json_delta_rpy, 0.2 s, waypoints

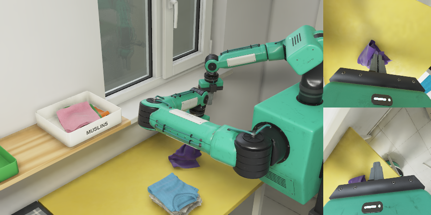R 681 -257 957, 0 1 -100, -49 -87 -1, 0. L 577 -53 891, 0 1 -100, -98 -19 0, 2. Base. Camera -459 1077 1907, 65 -58 -49, -67 -75 0

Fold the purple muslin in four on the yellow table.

{"right": {"position": {"x": 0.2, "y": 0.0, "z": -0.5}}, "left": {"position": {"x": 6.3, "y": -1.0, "z": 19.5}, "rotation": {"roll": 0.0, "pitch": 0.0, "yaw": 4.0}, "grip": 0.00}, "base": {"forward": -0.1, "left": 0.0, "turn_left": 0.0}}
